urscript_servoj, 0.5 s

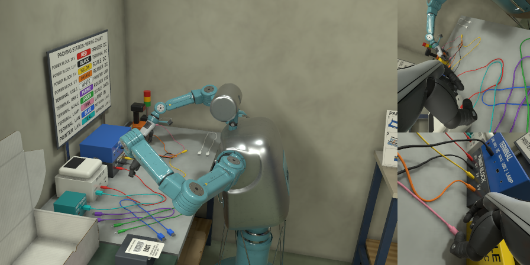R joints 131 49 -126 84 -51 41 129, 645 -265 26, 15 -8 -98, 45 89 0, 13, tips 18 27 107, 18 67 108, 6 43 74. L joints 125 76 -77 101 126 -87 -61, 483 331 197, 27 0 -96, 0 100 0, 12, tips 18 -28 106, 18 -66 107, 7 -43 74. Torso joints 141. Base. Camera -11 1639 974, 17 -90 -40, -98 -20 4
servoj([2.2800, 0.8503, -2.2011, 1.4645, -0.8887, 0.7084, 2.2510]) # right
rq_move(221) # right
set_thumb([0.018, 0.027, 0.107]) # right
set_index([0.018, 0.067, 0.108]) # right
set_middle([0.006, 0.043, 0.074]) # right
servoj([2.1795, 1.3277, -1.3526, 1.7650, 2.2063, -1.5125, -1.0636]) # left
rq_move(224) # left
set_thumb([0.018, -0.028, 0.106]) # left
set_index([0.018, -0.066, 0.107]) # left
set_middle([0.007, -0.043, 0.074]) # left
set_torso([0.141])
set_base([0.000, 0.000, 0.0000])

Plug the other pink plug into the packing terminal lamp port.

servoj([2.2200, 0.8456, -2.2010, 1.4557, -0.8943, 0.6598, 2.2261]) # right
set_middle([0.006, 0.043, 0.073]) # right
rq_move(223) # left
set_index([0.017, -0.067, 0.107]) # left
set_base([0.000, 0.000, 0.0001])
